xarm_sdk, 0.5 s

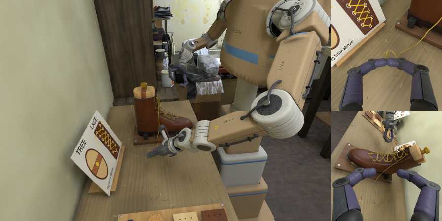R 334 -132 232, 36 84 -41, 75 0 66, 40, tips 0 -29 130, 0 28 131. L 484 226 82, 57 -51 -64, -73 -67 -12, 0, tips 0 7 130, 0 -7 131. Base. Camera 447 828 642, -4 -86 -51, -100 8 -5
right.set_servo_cartesian([334.2, -132.4, 231.6, 121.8, -39.0, 135.4])
right.set_gripper_position(270)
right.move_thumb(0.0, -29.0, 130.2)
right.move_index(0.0, 27.7, 130.6)
left.set_servo_cartesian([484.2, 226.1, 82.1, -169.4, -49.5, -55.8])
left.set_gripper_position(0)
left.move_thumb(0.0, 7.4, 130.5)
left.move_index(0.0, -6.6, 131.0)
base.move(0.0, 0.0, 0.0)

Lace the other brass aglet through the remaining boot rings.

right.set_servo_cartesian([333.9, -132.3, 231.3, 121.8, -39.0, 135.5])
right.set_gripper_position(272)
right.move_thumb(0.0, -28.8, 130.9)
right.move_index(0.0, 28.3, 130.5)
left.set_servo_cartesian([482.1, 221.3, 14.9, -179.5, -47.8, -45.0])
left.move_thumb(0.0, -1.6, 124.5)
left.move_index(0.0, 8.9, 120.0)
base.move(0.0, -0.1, 0.0)
